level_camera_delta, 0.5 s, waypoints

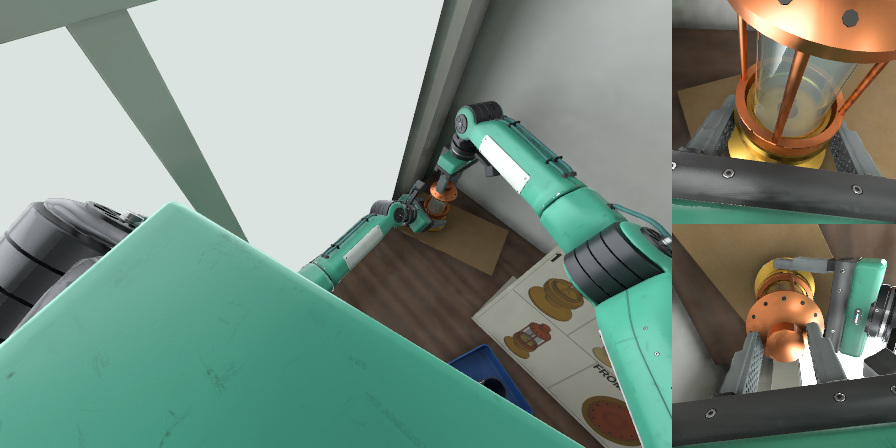R 300 614 516, 0 100 0, -82 0 -58, 40. L 300 745 516, 79 49 36, 42 0 -91, 76. Base. Camera 790, 0 84 54, 100 0 0

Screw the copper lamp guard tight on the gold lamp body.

R500500499500374500500 L500499499500500500490 B500500500
